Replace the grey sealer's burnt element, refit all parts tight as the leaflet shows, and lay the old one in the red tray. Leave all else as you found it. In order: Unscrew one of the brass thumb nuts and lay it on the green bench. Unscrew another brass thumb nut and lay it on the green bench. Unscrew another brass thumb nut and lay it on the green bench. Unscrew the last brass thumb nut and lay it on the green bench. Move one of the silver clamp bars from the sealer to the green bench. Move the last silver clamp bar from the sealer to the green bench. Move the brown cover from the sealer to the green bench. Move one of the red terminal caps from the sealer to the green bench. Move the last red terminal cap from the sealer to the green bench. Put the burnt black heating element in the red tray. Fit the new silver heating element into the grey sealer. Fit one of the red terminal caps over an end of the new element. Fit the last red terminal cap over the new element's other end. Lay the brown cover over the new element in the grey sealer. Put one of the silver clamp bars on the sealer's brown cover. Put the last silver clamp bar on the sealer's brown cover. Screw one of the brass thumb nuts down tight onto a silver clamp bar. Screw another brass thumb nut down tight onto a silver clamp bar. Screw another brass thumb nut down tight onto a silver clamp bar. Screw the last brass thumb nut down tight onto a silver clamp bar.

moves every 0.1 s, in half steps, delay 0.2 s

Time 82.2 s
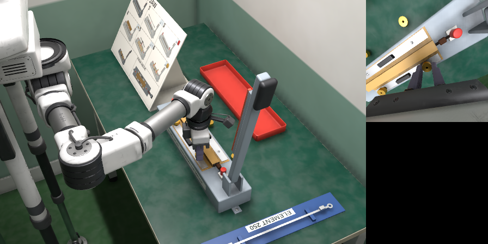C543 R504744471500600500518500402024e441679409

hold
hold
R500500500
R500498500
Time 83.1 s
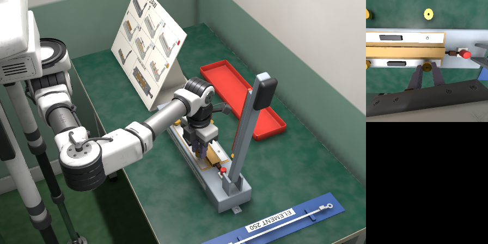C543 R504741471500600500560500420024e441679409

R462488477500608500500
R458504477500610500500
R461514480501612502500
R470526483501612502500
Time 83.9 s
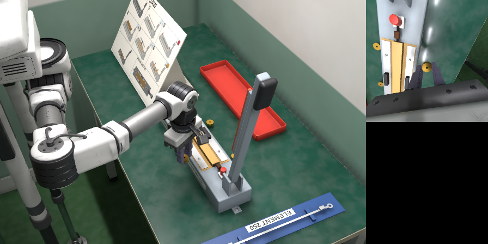C543 R493741465500600500429500430024e428673405

R500558500500610500500e508528498
R500554500500602500500e508534498
R500548500500588500500
R500536500500558500500
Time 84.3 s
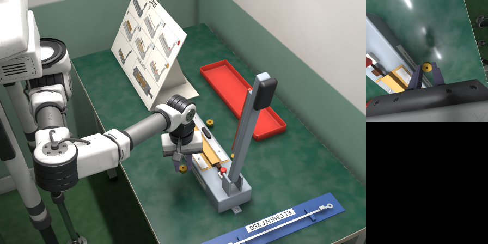C543 R492752465500600500400500500024e429676405

R500524500500528500500
hold
hold
hold
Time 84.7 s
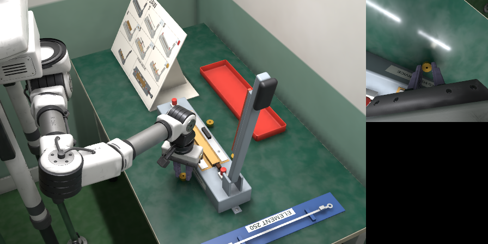C543 R492760465500600500409500542024e430681404

R500500500
hold
hold
hold
R500500500500500500510
R500502500500500500508
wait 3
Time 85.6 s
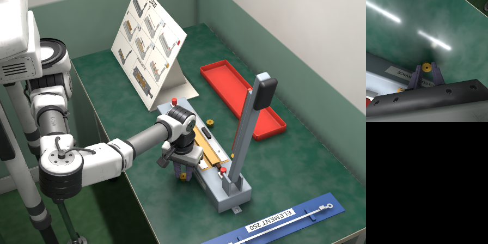C543 R492760465500600500410500543024e430681404

hold
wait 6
R498488501500502500500
R498474501500510500500
R500452500500538500500
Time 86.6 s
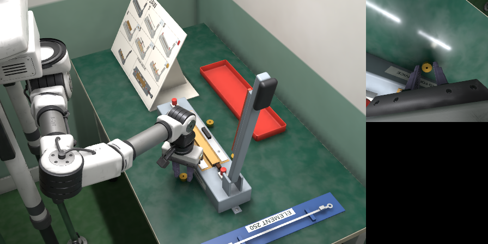C543 R492761465500600500410500543032e430681404

R502434499500570500500
R501422504500594500500
R499420513500604500500
R496436530500610500500
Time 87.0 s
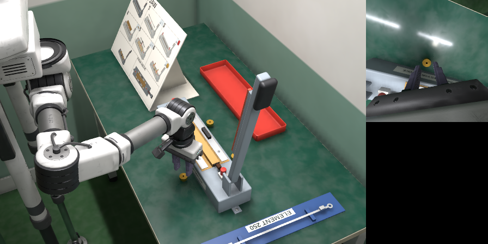C543 R492752465500600500423500564032e428676404

R493454550500610500500
R493476571501610502500
R492490588502612501500
R489498594501612502500
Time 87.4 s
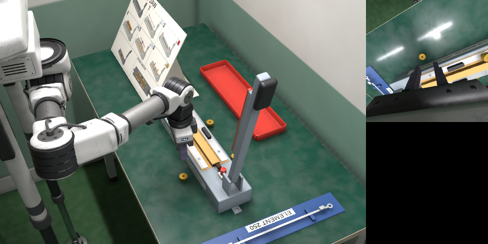C543 R491739470500600500487500599032e430666407

R490500596500612500500
R490500596500612500500
R489502594502610499500e572476555
R489504586502604501500e568506543
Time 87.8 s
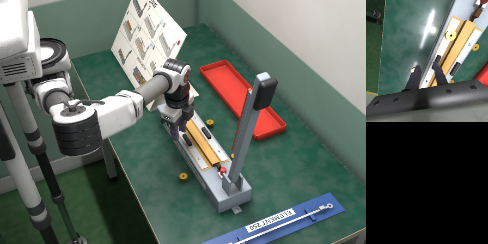C543 R490737489500600500561500580032e443657415

R492510573502596501500e561514539
R494516545501574502500e542508530
R497518519500548500500
R499514504500524500500
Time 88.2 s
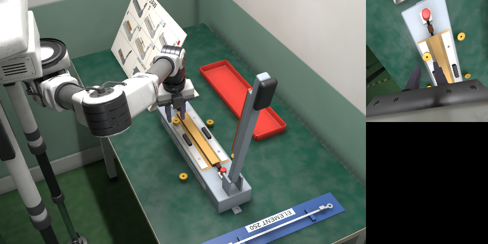C543 R488738506500600500598500519032e457656425

hold
hold
hold
hold
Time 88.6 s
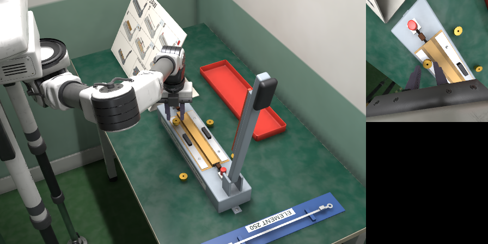C543 R487741509500600500600500497032e460656427

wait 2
R500506500
R500512500
R501518502
R501516502
R500510500
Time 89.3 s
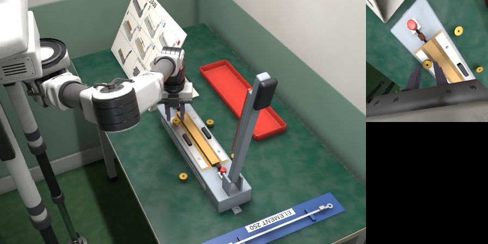C543 R487742508500600500600500497032e460656427

hold
hold
R500500500500500500485
hold
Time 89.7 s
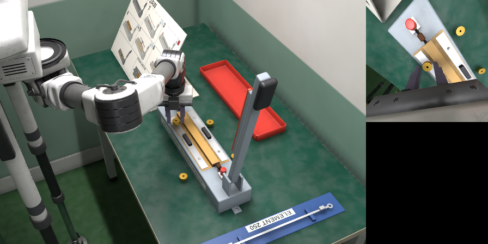C543 R487744509500600500600500497032e461657428

hold
R500500500
hold
hold
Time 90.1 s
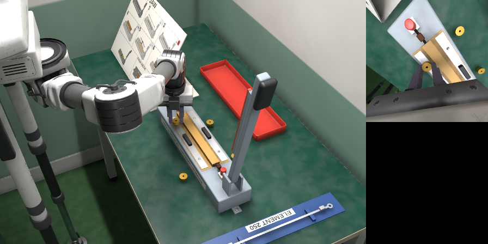C543 R488744509500600500600500497022e461657428

R498500501500454500500
R498500501500408500500
R498500501500382500500
R498500501500378500500
R498500501499378498500
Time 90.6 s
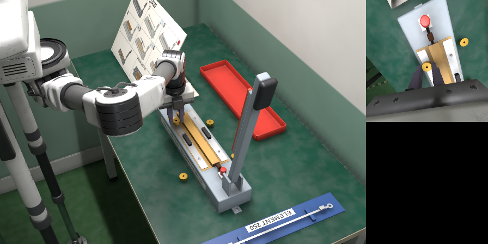C543 R488744509500600500593500536022e461659427

R498500501499380498500e501524489
R498500501500380500500
R498500499502378499500
R498500499502378499500
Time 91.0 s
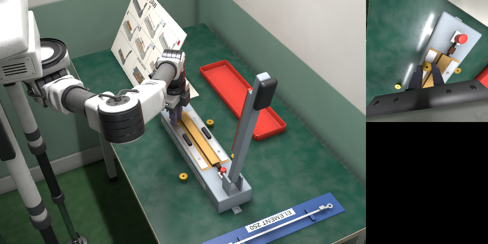C543 R488744509500600499536501593022e462663426

R498500499502380499500
R498500499500380500500
R498500499500380500500
R498500499500380500500e500526492
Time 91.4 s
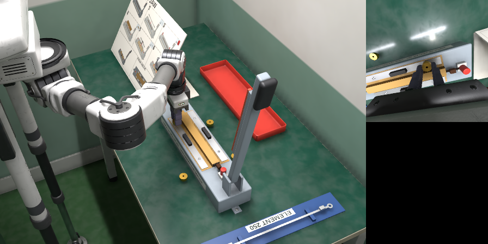C543 R488744509500600500455500589022e463667425

R497500497500380500500
R497500497500378500500
R497500497500378500500
R499500496500380500500
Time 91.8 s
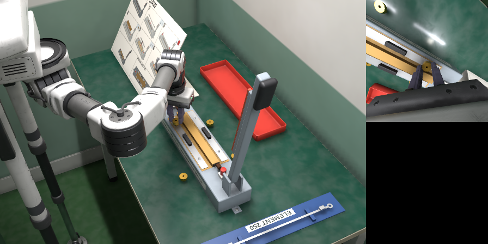C543 R488744509500600500404500526022e463671424

R499500496498380501500
R499500496498380499500
R499500498499380498500
R501500498500380500500
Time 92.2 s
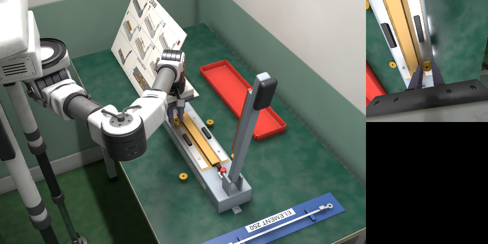C543 R488744509500600500416500446022e463674423

R501500498499378498500
R501500498499380498500
R501500498499380498500e498516494
R502500499502382499500
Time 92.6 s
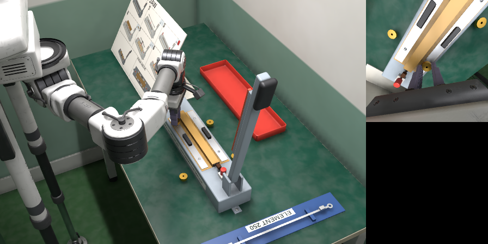C543 R488744509500600500485500401022e463676423

R502500499502382499500
R502500499502380499500
R502500499502386499510
R500500500502420499506
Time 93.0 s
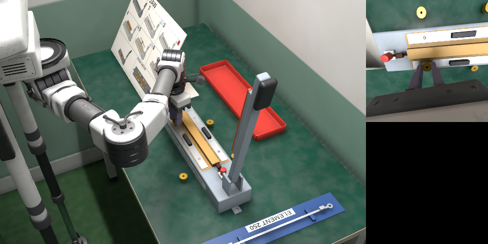C543 R488744509499600499563500422022e463678423

R500500500502460499500
R500500500502486499500
hold
hold
